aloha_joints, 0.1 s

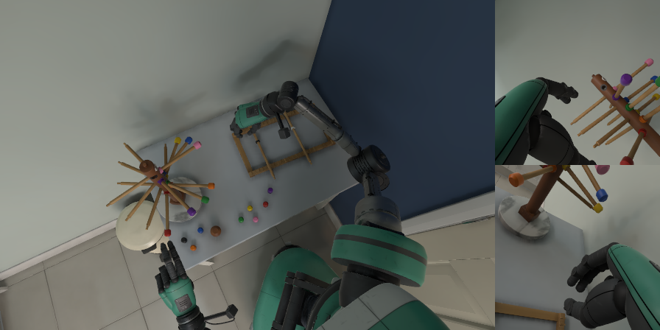R joints 7 59 30 101 79 -82 -27, 468 -473 210, 9 1 -100, 90 42 9, 15, tips 15 32 124, 24 62 125, 7 62 126, -9 40 66, -21 38 59. L joints 31 35 -42 121 -19 -8 51, 516 -38 270, 71 -60 -37, -17 37 -92, 96, tips 15 12 123, 23 -106 124, 6 -106 125, -10 -40 66, -22 -39 60. Torso joints 228. Base. Camera 309 -76 1079, 12 -32 -94, -94 -33 -1
[0.545, 0.619, -0.739, 2.106, -0.325, -0.143, 0.891, 1.00, 0.015, 0.012, 0.123, 0.023, -0.106, 0.124, 0.006, -0.106, 0.125, -0.010, -0.040, 0.066, -0.022, -0.039, 0.060, 0.121, 1.025, 0.519, 1.769, 1.384, -1.430, -0.479, 0.15, 0.015, 0.032, 0.124, 0.024, 0.062, 0.125, 0.007, 0.062, 0.126, -0.009, 0.040, 0.066, -0.021, 0.038, 0.059, 0.228, 0.000, 0.000, 0.000]

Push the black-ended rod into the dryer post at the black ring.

[0.545, 0.618, -0.739, 2.105, -0.325, -0.143, 0.891, 1.00, 0.015, 0.012, 0.123, 0.023, -0.106, 0.124, 0.005, -0.106, 0.125, -0.010, -0.040, 0.067, -0.021, -0.038, 0.060, 0.145, 1.032, 0.453, 1.585, 1.449, -1.440, -0.737, 0.15, 0.015, 0.032, 0.124, 0.024, 0.062, 0.125, 0.007, 0.061, 0.126, -0.009, 0.040, 0.066, -0.021, 0.039, 0.059, 0.228, 0.000, 0.000, 0.000]
